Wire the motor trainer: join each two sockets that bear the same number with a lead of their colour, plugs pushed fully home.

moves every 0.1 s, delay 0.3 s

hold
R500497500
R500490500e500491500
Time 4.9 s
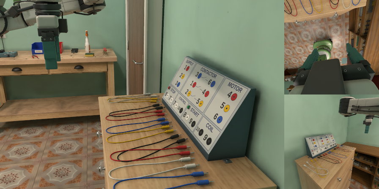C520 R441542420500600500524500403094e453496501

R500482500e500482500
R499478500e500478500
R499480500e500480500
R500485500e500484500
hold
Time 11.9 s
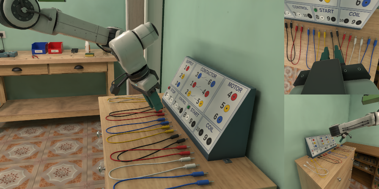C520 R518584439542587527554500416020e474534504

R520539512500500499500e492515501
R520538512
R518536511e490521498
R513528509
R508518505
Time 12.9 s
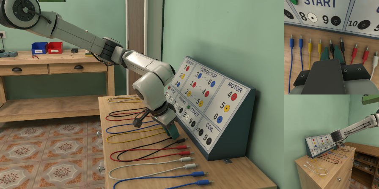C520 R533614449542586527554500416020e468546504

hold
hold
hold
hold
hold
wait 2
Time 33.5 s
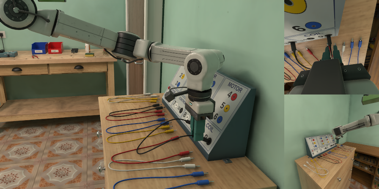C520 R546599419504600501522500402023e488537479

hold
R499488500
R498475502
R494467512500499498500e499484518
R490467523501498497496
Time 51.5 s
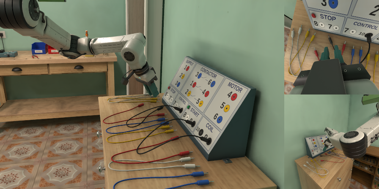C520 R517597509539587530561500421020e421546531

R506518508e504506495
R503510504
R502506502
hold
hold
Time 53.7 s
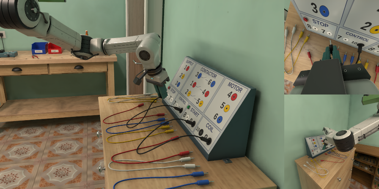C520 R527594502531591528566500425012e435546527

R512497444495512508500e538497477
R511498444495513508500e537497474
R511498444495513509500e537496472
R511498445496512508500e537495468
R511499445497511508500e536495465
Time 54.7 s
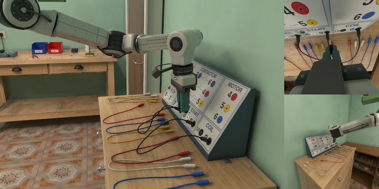C520 R540587443508600503527501404012e475538501

R507515497
R506508502
R505504502
R503501501
R502500500
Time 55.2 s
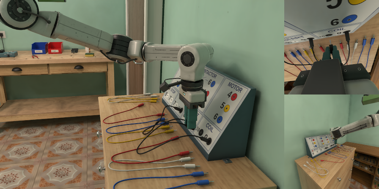C520 R544597434504600501522500402012e481541490

hold
hold
hold
R501501501500500501500
R504503502
R507505502500501501500
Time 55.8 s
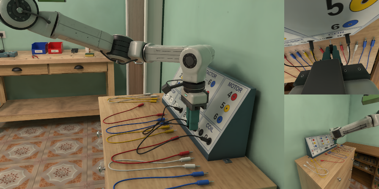C520 R546598434504600501522500402012e482541489

R510506502
R514507502
R515507503
R511505502
hold
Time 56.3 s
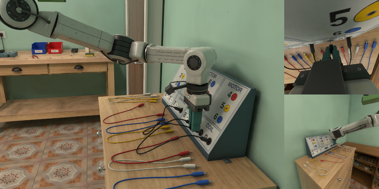C520 R548600435502600501521500402012e483541487

hold
R504502500
R501500499500499497512
R500500499
R501500499499500498500
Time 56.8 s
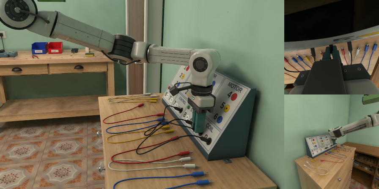C520 R551601435500600501521501402012e484541484

hold
R500499500
hold
hold
hold
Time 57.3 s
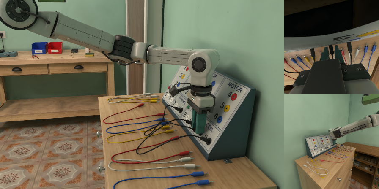C520 R551602435502600500521500402024e484541485

hold
hold
R499489500
R498476499500500499500e503487506
R492466493501502496500
R485463486502503492496
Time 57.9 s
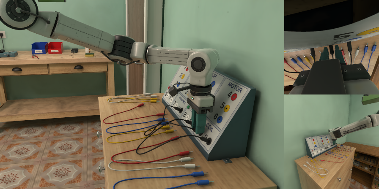C520 R551601435503600500521499402024e483541485

R476473477502505488500
R470487470503506485500
R467495467502506484500
R467496467502506484500e498503501
R466496467502507484500e501501497
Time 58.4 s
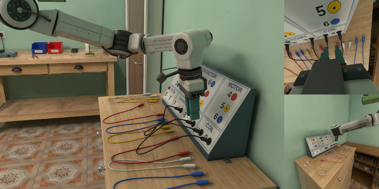C520 R543586428517598502516500401021e483536491

R467497465501507485500e504503490
R477504468500505489500
R490511474500503493500
R500513485
R505510494500500499500
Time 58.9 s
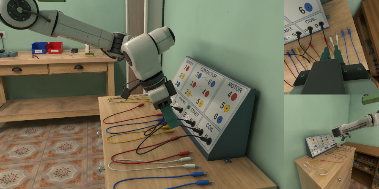C520 R526584409546589502504500400020e482539490

R506506499
R504504499
hold
hold
hold
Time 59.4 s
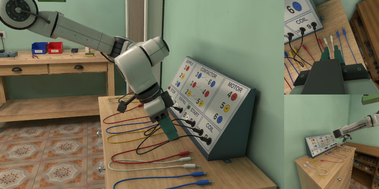C520 R527589404550587502503500400020e483542485

R504509500
R508519501
R513529501500501500500e496509499
R516534500e496510497
R519536500500501499500e496512495
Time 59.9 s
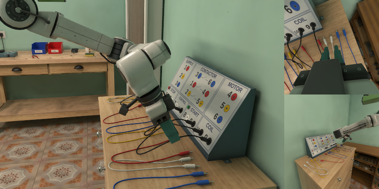C520 R529594404550587502503500400020e482545484

R519534500e496512493
R515526500e497509494
R509517500
R505509500
R503505500
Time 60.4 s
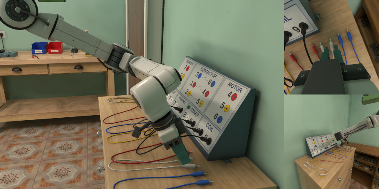C520 R537610404550587501501500400020e481549482

hold
hold
R500499500500500500480
hold
hold
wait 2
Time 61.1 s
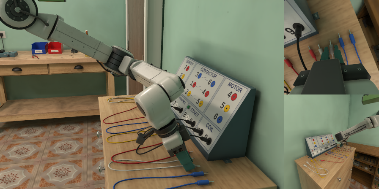C520 R540614404550586501501500400020e480551480

hold
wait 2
R494490499
R490478498500500501500
R488464495500499502500e508485502
R489454492500499503500e513479497
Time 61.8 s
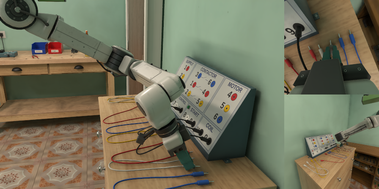C520 R540614404550586501501500400011e480551481

R489449489500499503500e514477494
R489449489500499504500e514477491
R489450489500498504500e514476489
R489450489500498504500e514475487
R489449489500498504500e513475486
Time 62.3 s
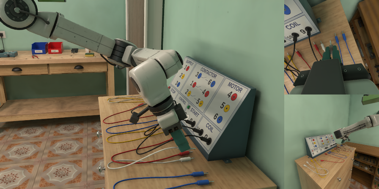C520 R534594401547588501502500400011e485543480

R489449489500498504500e514466486
R489450489500498504500e515450488
R489450489500498505500e513439491
R489450489500498505500e509435490
R489449490500498505500
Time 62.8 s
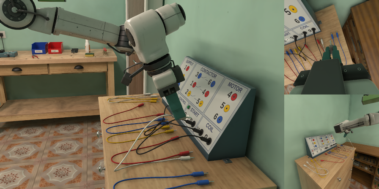C520 R528567395540591502506500400011e492528474

R491450497500498505500e498445496
R494455506499498505500e494451506
R501474525499498505500e492480522
R507500540499498506500e491507536
R510519546499498505500e489517541
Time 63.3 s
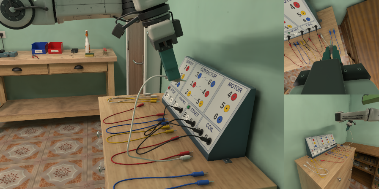C520 R522540390532595503509501400011e496497469

R509528544500498505500e488522539
R508532542500498505500e487522535
R508533540500498505500
R508534540500498504500
R508534539499498504500
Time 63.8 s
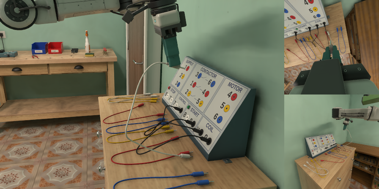C520 R525540409523597503513500401011e490498486

R508534540499498505500
R508533540500498504500e483520523
R508533539500498504500e483517521
R508533539500499504500e483517519
R508534540499499504500e483518517
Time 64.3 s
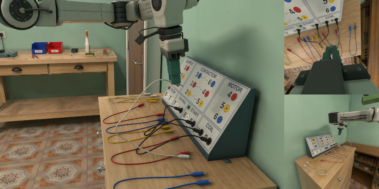C520 R529559431514599502517500401011e482511502

R508534539499498503500e483517516
R508534538500498503500e484523512
R507536535500499503500
R505538525
R504538514500499501500
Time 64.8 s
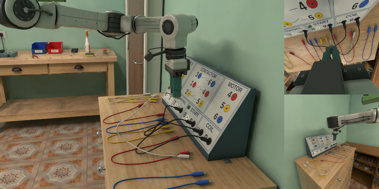C520 R533577452507600501520500402011e472520511

R506528507
R508516503
R506507501
R504503501
R503501500
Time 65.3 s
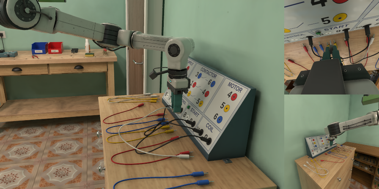C520 R537597464503600501521500402011e468533512

R502500500
hold
hold
hold
hold
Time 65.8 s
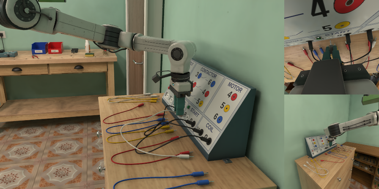C520 R539599465503600501521500402011e469533511

R503501501
R507502502500501499500
R509504502
R511505502
R515507503e507499492
R517509502e508499491
R513507502
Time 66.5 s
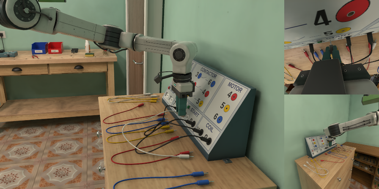C520 R541600465504600501520500402011e470533510

hold
hold
hold
R504502500
R501501499500500496513
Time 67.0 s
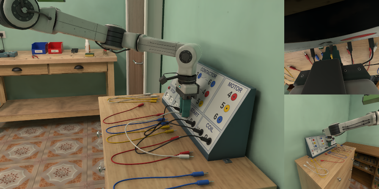C520 R544601466501600500520500402011e473533507

R500500499
hold
hold
hold
hold
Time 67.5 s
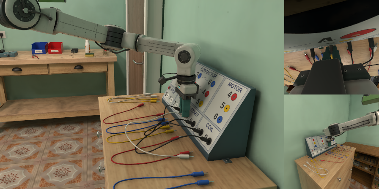C520 R544601466503600501520500402011e472533508

hold
hold
hold
hold
R500489500
R498476499
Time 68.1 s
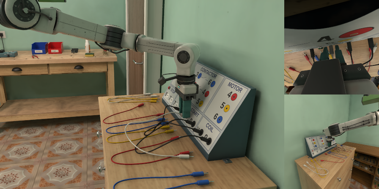C520 R544602466504600501520500402024e472533508

R494466492501501498500
R489464482501502495496e498481509
R483474470501504491500
R477487461502506488500
R475495456502506487500
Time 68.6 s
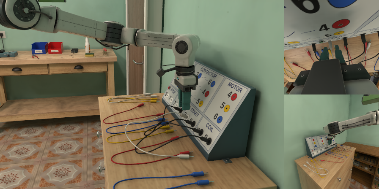C520 R543591464507600501519500402024e471530510

R476496456501507487500
R476497456501507486500
R476496455501506486500e509501491
R475496455500506487500e513500485
R478498456500506489500
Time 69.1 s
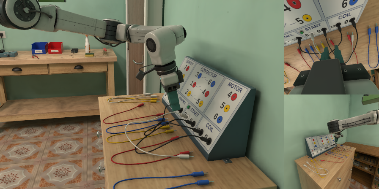C520 R530585440532595503507500400020e471528511

R488505462500504492500
R499512470500503495500
R505513482500502497500
R508510493
R506506499
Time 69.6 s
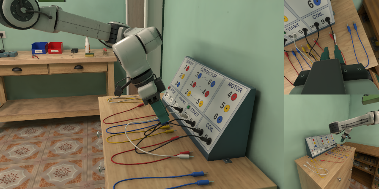C520 R522585420549587500499500400020e477530502

R504504500
hold
hold
hold
R509504495e504499494
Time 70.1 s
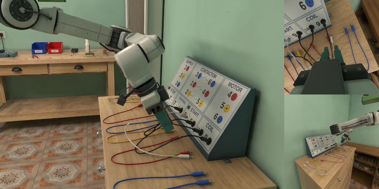C520 R525590416550586499498500400020e479533498

R519510490500499500500e508502487
R528517486e509508480
R533523485499498500500e509510477
R533529488
R528533493
R520528497500500500500
